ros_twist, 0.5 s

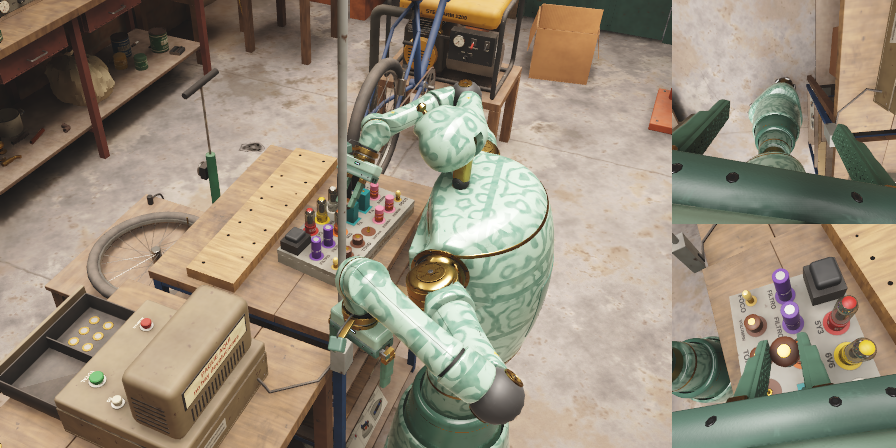R 390 -213 165, 20 62 -76, 95 -31 1, 28. L 153 452 334, 0 -1 -100, 90 -43 0, 110. Base. Camera -83 1302 1390, 24 -73 -64, -95 -31 0

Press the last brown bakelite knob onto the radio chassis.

right_twist: {linear: {x: -0.100, y: -0.045, z: -0.107}, angular: {x: 0.01, y: 0.00, z: 0.30}}
right_gripper: {position: 0.000}
left_twist: {linear: {x: 0.000, y: 0.000, z: 0.000}, angular: {x: 0.00, y: 0.00, z: 0.00}}
left_gripper: {position: 0.110}
cmd_vel: {linear: {x: 0.000, y: 0.000}, angular: {z: 0.000}}
